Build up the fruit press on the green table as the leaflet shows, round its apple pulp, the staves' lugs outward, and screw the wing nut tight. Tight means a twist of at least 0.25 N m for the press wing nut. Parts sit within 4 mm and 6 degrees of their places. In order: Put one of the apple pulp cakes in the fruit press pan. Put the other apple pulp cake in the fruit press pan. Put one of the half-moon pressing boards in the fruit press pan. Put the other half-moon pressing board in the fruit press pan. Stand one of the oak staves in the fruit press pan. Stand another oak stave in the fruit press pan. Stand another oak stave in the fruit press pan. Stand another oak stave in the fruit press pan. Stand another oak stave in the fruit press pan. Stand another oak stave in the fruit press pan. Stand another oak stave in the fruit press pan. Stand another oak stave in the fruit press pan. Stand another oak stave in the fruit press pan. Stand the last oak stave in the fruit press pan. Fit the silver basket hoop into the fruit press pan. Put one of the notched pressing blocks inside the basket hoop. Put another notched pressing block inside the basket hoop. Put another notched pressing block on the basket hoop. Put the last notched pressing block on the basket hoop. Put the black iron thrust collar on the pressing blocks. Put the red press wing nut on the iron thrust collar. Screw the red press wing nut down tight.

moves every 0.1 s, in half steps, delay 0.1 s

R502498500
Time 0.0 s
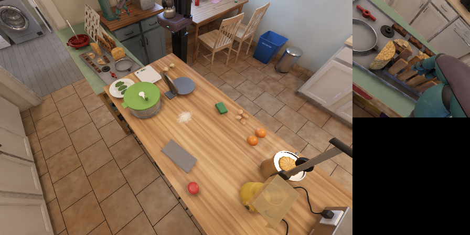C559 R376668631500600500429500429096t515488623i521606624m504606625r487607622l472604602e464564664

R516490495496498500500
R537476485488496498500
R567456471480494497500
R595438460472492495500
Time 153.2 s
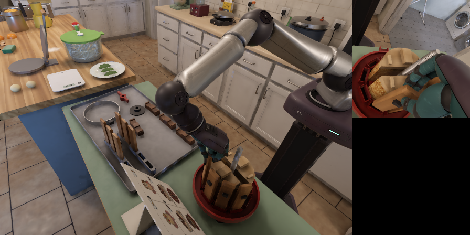C541 R529615341502600498600498493006t515536624i523558625m506557625r490543556l478542551e559541401

hold
hold
hold
hold
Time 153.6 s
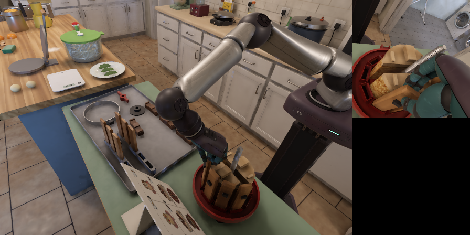C541 R529618340502600498600498493006t515536624i523558625m506557625r490543556l478542551e558543401

R502514502
R502528502
R502526502
hold
R502504500
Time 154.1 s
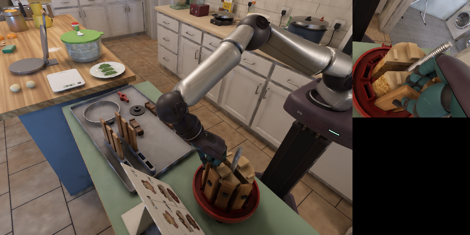C541 R529621341502600498600498493006t515536624i523558625m506557625r490543556l478542551e557544401

hold
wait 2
Rt500509497i499495498m500495498
Rt499500500i500499500m500499500
Rt500498500i500502500m500502500
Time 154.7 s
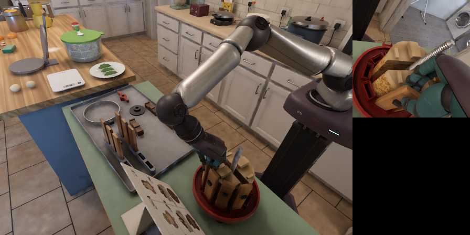C541 R529622341502600498600498493007t515535624i523558625m506557626r490543556l478542551e557545401

Rt500497500i500505500m500504500
Rt500495500i500507500m500508500r500499502l500499501
Rt500495500r501497503l500500503
Ri500502500m500504500r500498506l500499503
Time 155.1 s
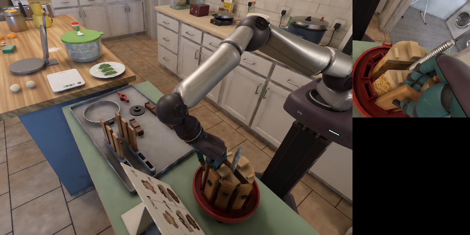C541 R529622340502600498600498493018t515531624i523564625m506564626r490542557l478541552e557545401

Rr500499504l501498505
R504484502l501499503
R502456500r500500502l500500503
R502434500r500500502l500500502
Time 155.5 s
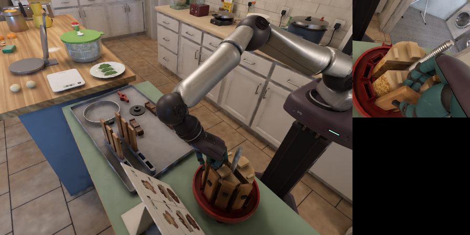C541 R529620340502600498600498493022t515528624i523565625m506566626r490540562l478540557e558544401

R502424500r500500502e510472503
R504436502r500500502l501500501
R502460502r500500502l501500501
Rr500500502
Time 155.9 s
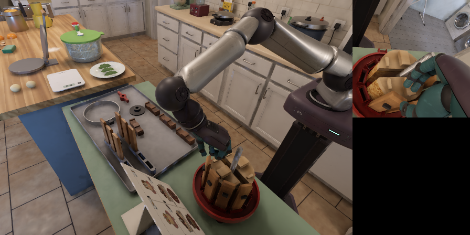C541 R529610340502600498600498493022t515528624i523565625m506566626r490540564l479540558e559540402

hold
hold
hold
B500497500
B500490500
